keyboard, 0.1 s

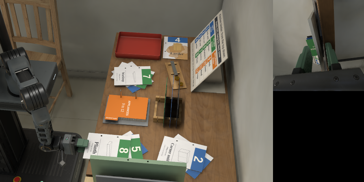R -238 1451 1014, 99 0 -11, 0 100 0, 32. Base. Camera 1464, 0 73 69, 100 0 0

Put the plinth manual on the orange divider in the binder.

-
